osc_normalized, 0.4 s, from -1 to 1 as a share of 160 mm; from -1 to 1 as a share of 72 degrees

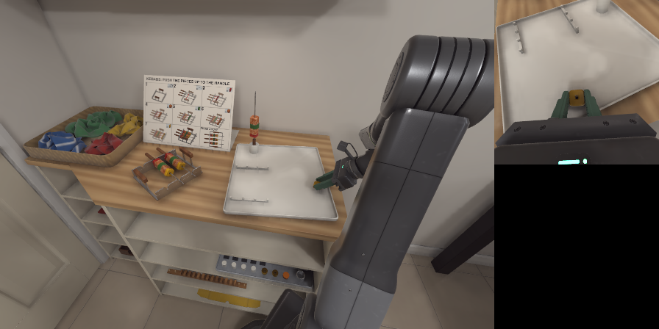R 478 204 146, -17 65 -74, 97 25 0, 29. Base. Head 40 39. Camera -102 55 673, 60 49 -63, 64 -77 0

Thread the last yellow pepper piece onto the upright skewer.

[0.008, 0.107, 0.446, -0.001, 0.001, -0.004, 0.66, 0.000, 0.000, 0.000, 0.000, 0.000]
